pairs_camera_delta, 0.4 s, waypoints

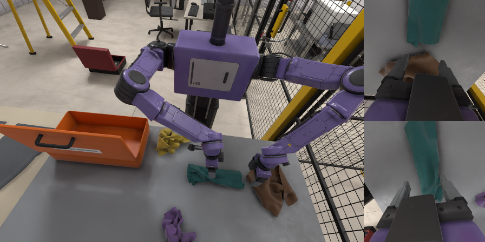R 141 209 769, 15 64 76, -15 77 -62, 80. L 330 252 778, -5 62 79, 14 -77 62, 80. Base. Camera 1657, 4 -62 -78

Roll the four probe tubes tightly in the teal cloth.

R: position x=+0 y=+0 z=+0 rotation rx=+0.0 ry=+0.0 rz=+0.1 | L: position x=-23 y=-4 z=+3 rotation rx=+0.7 ry=-4.3 rz=+3.4 grip=-1 | base forward=+0 left=+0 turn_left=+0.0
